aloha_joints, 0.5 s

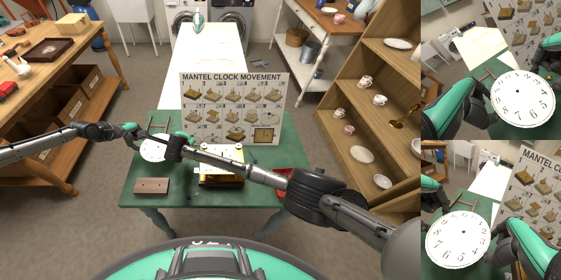R joints 41 2 -75 76 3 -70 94, 468 137 927, 7 28 -96, 97 -23 0, 17, tips 15 24 125, 15 70 126, 6 43 74, -10 40 66, -21 39 60. L joints 47 62 -75 86 81 -26 10, 499 276 927, -6 -26 -96, -97 23 0, 17, tips 15 -25 124, 15 -70 125, 6 -43 74, -10 -40 66, -22 -39 59. Torso joints 435. Base. Head 0 52. Camera 78 2 1488, 62 0 -78, 0 -100 0
[0.829, 1.086, -1.318, 1.508, 1.422, -0.462, 0.183, 0.18, 0.015, -0.025, 0.124, 0.015, -0.070, 0.125, 0.006, -0.043, 0.074, -0.010, -0.040, 0.066, -0.022, -0.039, 0.059, 0.719, 0.040, -1.303, 1.333, 0.053, -1.221, 1.649, 0.18, 0.015, 0.024, 0.125, 0.015, 0.070, 0.126, 0.006, 0.043, 0.074, -0.010, 0.040, 0.066, -0.021, 0.039, 0.060, 0.435, 0.000, 0.000, 0.000, 0.001, 0.899]

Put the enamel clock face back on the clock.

[0.847, 1.123, -1.268, 1.866, 0.918, -0.656, 0.831, 0.16, 0.017, -0.024, 0.124, 0.016, -0.068, 0.126, 0.006, -0.043, 0.074, -0.010, -0.040, 0.066, -0.021, -0.039, 0.059, 0.726, 0.354, -1.233, 1.776, 0.185, -1.333, 1.535, 0.17, 0.020, 0.025, 0.124, 0.015, 0.069, 0.125, 0.006, 0.044, 0.073, -0.010, 0.040, 0.066, -0.021, 0.039, 0.060, 0.436, 0.000, 0.000, 0.000, 0.000, 0.898]
